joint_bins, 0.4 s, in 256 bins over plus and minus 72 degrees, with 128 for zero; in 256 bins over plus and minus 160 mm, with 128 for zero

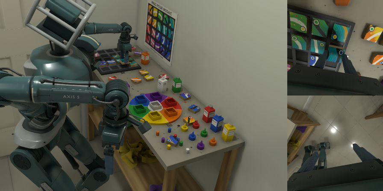R joints 1 130 6 102 131 -88 13, 361 -411 301, 0 0 -100, 0 -100 0, 110. L joints 90 120 -95 85 -90 85 2, 141 697 66, -1 1 -100, 60 -80 -1, 47. Torso joints 327. Base. Camera 513 -1056 923, -11 84 -53, 98 17 7

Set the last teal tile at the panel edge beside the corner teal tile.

128 128 128 128 128 128 128 255 128 128 128 128 128 127 128 91 128 128 128 128
